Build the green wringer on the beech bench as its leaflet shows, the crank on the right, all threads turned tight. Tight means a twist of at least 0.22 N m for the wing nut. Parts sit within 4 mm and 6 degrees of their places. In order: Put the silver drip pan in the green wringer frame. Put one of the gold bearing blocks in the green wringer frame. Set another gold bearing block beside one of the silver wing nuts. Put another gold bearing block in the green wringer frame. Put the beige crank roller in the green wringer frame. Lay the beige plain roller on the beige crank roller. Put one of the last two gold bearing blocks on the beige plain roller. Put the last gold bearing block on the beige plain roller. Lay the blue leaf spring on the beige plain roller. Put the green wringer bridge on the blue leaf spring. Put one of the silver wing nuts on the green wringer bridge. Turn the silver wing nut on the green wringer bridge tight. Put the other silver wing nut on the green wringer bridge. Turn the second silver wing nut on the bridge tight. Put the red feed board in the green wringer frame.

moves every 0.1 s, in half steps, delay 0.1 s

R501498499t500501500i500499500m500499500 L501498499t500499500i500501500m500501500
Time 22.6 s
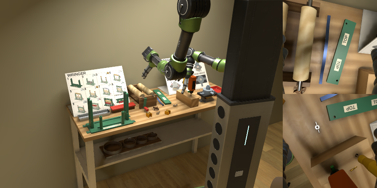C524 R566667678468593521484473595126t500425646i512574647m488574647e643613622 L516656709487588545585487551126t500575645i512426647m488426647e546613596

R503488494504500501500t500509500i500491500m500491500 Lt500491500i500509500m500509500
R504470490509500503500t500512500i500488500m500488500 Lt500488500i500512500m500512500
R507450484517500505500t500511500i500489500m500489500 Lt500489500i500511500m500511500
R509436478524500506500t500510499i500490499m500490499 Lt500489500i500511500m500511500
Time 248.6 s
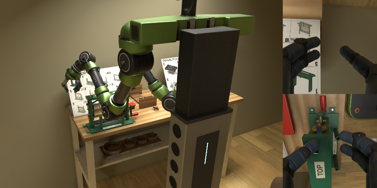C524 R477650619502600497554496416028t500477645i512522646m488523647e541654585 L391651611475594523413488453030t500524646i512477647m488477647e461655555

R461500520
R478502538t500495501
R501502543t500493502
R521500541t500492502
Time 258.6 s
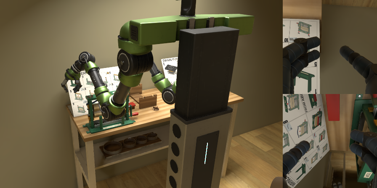C524 R469642656473596497547510412062t500460645i512539647m488539647e542648604 L390651611475594523413488453030t500524646i512477647m488477647e461655554

R495602528
R499620516
R502628506499500498500
R503626500
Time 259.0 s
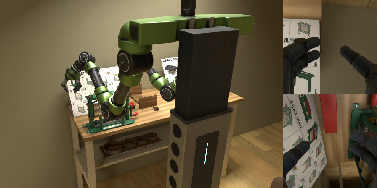C524 R468659660482598490547500412062t500460645i512539647m488539647e545651603 L390651611475594523413488453030t500524646i512477647m488477647e461656554

R503614498
R503598498
R500574497
R499554498
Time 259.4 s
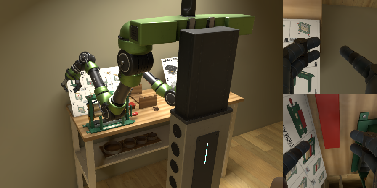C524 R468678660482598490547500412062t500460645i512539647m488539647e550655599 L390651611475594523413488453030t500524646i512477647m488477647e461655554

R499536498
R500522497
R500510497
hold
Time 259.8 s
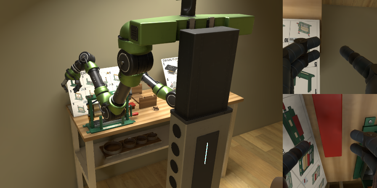C524 R468685660482598490547500412062t500460645i512539647m488539647e551656598 L390651611475594523413488453030t500524646i512477647m488477647e461655554

hold
hold
R499510496
R497522495
R493538493
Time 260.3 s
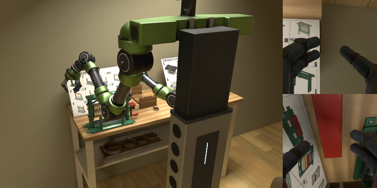C524 R467686660482598490547500412062t500460645i512539647m488539647e551656598 L390651611475594523413488453030t500524646i512477647m488477647e461655554

R491548491
R491552491
R493550493
R495538496
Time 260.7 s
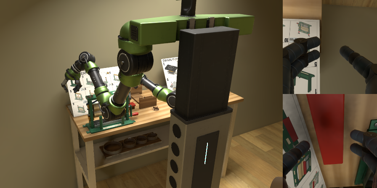C524 R466694658482598490547500412062t500460645i512539647m488539647e552657597 L390651611475594523413488453030t500524646i512477647m488477647e461655554

R498526497
hold
hold
hold
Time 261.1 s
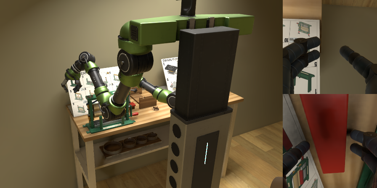C524 R465698658482598490547500412062t500460645i512539647m488539647e552657596 L390651611475594523413488453030t500524646i512477647m488477647e461655554

hold
Rt500508500i500492500m500492500
Rt500512500i500488500m500488500
Rt500512500i500488500m500488500
Rt500503499i500497499m500497499
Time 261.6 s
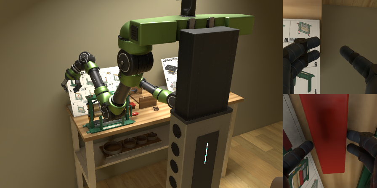C524 R465698658482598490547500412046t500468646i512531647m488531647e552657596 L390651611475594523413488453030t500524646i512477647m488477647e461655554

Rt500510497i500492498m500493498
Rt500518494i500486496m500487496
Rt500521494i500484496m500484496
R502498499t500521494i500482496m500483496
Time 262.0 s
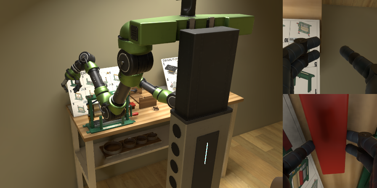C524 R465699658482598490547500412044t500470644i512531647m488531646e552657596 L390651611475594523413488453030t500524646i512477647m488477647e461655554

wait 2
R502492499
R502484499
R502470499
R502456499
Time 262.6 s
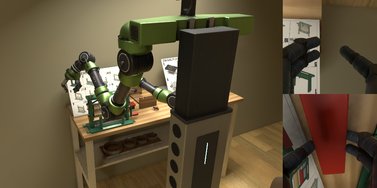C524 R465697658482598490547500412044t500470644i512531647m488531646e552657596 L390651611475594523413488453030t500524646i512477647m488477647e461655554

R503438498
R503418498
R504400499
R503386500
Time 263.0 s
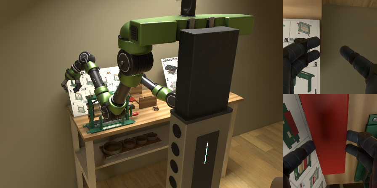C524 R465685658482598491547500412044t500470644i512531647m488531646e550655598 L390651611475594523413488453030t500524646i512477647m488477647e461655554

R503378500
R503374498498500501500
R503372498
R503372498
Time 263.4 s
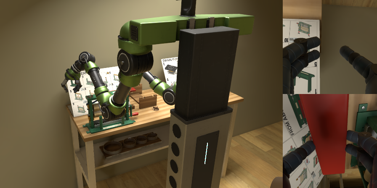C524 R465664658481598490547500412044t500470644i512531647m488531646e545651602 L390651611475594523413488453030t500524646i512477647m488477647e461655554

R504380499
R504392499
R504410499
R502428499
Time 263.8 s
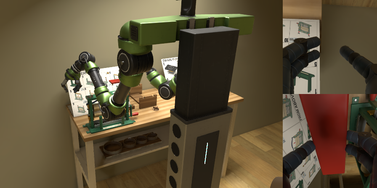C524 R465646658481598490547500412044t500470644i512531647m488531646e538644607 L390651611475594523413488453030t500524646i512477647m488477647e461655554

R502452499
R503474498
hold
hold
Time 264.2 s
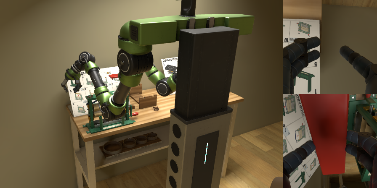C524 R465640658481598490547500412044t500470644i512531647m488531646e536642608 L390651611475594523413488453030t500524646i512477647m488477647e461656554

hold
R503498500 B500501500
B498507500
B496518500
B492530500
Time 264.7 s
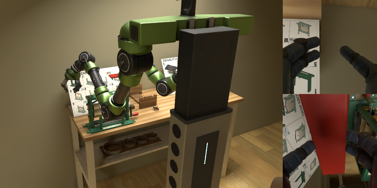C524 R464640657481598490547500412044t500470644i512531647m488531646e534642606 L389651610475594522413488453030t500524646i512477647m488477647e459656552

B489541500
B487550500
R497496492502500499500 B487555500
B486557500
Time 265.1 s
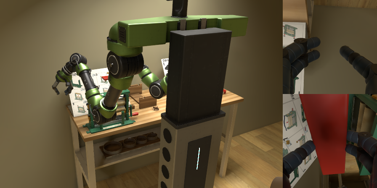C524 R450640644481598490547500412044t500470644i512531647m488531646e518642592 L375651596475594523413488453030t500524646i512477647m488477647e443656538

B486555500
B487550500
R506498501 B490543500
B492534500
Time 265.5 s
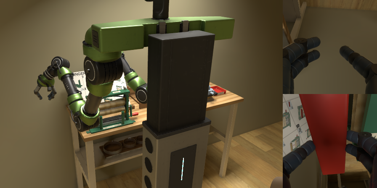C524 R432640628482598490547500412044t500470644i512531647m488531646e502642577 L357651580475594523413488453030t500524646i512477647m488477647e427655523

B495522500
hold
hold
R510498503
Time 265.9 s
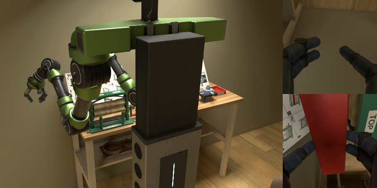C524 R425640622482598490547500412044t500470644i512531647m488531646e497642573 L351651575475594523413488453030t500524646i512477647m488477647e423655519

hold
hold
hold
hold
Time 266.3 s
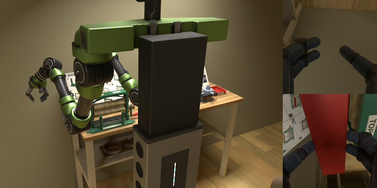C524 R427640623481598490547500412044t500470644i512531647m488531646e497642573 L352651576475594523413488453030t500524646i512477647m488477647e423656519

hold
hold
R520498483504500502500
R538496464507500503500
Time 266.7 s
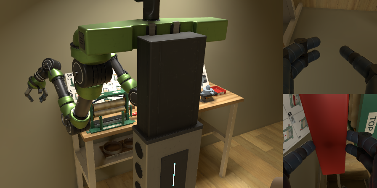C524 R426640623481598490547500412044t500470644i512531647m488531646e498642573 L351651576475594523413488453030t500524646i512477647m488477647e423655519

R558496440511500505500
R574496424515500507500
R586498410519500509500
R596502403520500511500
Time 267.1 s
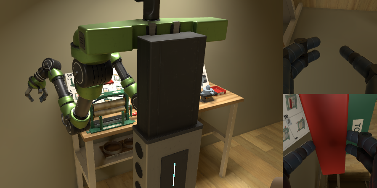C524 R435639613478598497547508412044t500470644i512531647m488531646e505652564 L351651575475594523413488453030t500524646i512477647m488477647e423656519

R598510399522500511500t500520495i500482495m500483496
R598524402522500511500
R586550413522500511500
R572578428522500511500
